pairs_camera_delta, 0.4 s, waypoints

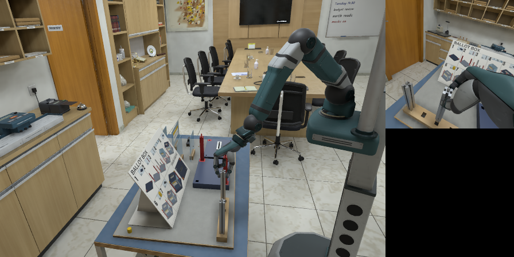R 120 184 1017, -3 100 -4, -99 -3 16, 6, tips 15 32 124, 16 61 125, 6 45 63. Base. Camera 807, -4 -91 -41

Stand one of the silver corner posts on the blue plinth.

position x=-6 y=-11 z=+23 rotation rx=+1.9 ry=+0.4 rz=+0.3 grip=-6 thumb thumb_x=+2 thumb_y=+9 thumb_z=-2 index index_x=+1 index_y=-8 index_z=-2 middle middle_x=+0 middle_y=+0 middle_z=-1 | base forward=+0 left=+0 turn_left=+0.0
